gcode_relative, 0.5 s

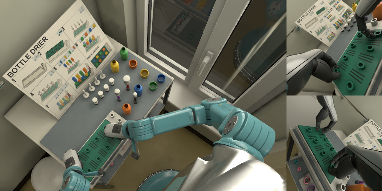R 411 -120 38, 1 0 -100, 96 27 1, 10, tips 15 34 124, 21 59 125, 4 58 125. L 480 41 38, 0 0 -100, -91 40 0, 9, tips 15 -35 124, 21 -59 125, 4 -59 125. Base. Camera 216 -3 1035, 18 -31 -93, -85 -53 1

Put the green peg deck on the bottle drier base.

T1 G91 G1 X0.3 Y0.3 Z-6.2 A0.0 B0.0 C-0.2 S0.0
T1 M100 (thumb) -0.6 -5.5 1.5
T1 M100 (index) 0.6 4.0 1.5
T1 M100 (middle) -0.2 1.1 0.5
T2 G91 G1 X0.0 Y-0.2 Z-5.7 A0.0 B0.0 C-0.3 S0.0
T2 M100 (thumb) -1.1 8.3 2.3
T2 M100 (index) 0.0 -5.9 1.9
T2 M100 (middle) -0.2 -1.4 0.4
